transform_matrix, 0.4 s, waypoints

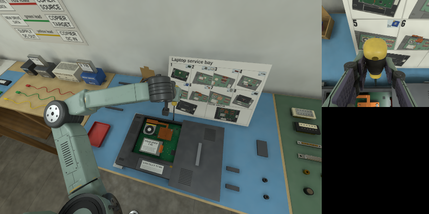R 731 -110 1033, 56 0 -83, 0 -100 0, 31. Base. Camera 342 -226 1562, 50 25 -83, 28 -95 -12
matrix: 0.830 0.001 0.557 0.731 0.003 -1.000 -0.004 -0.110 0.557 0.005 -0.830 1.033; gripper: 0.031
base: 0.000 0.000 0.000

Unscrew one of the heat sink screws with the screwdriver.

matrix: 0.952 0.000 0.307 0.719 0.001 -1.000 -0.002 -0.110 0.307 0.002 -0.952 1.040; gripper: 0.000
base: -0.001 0.000 0.000
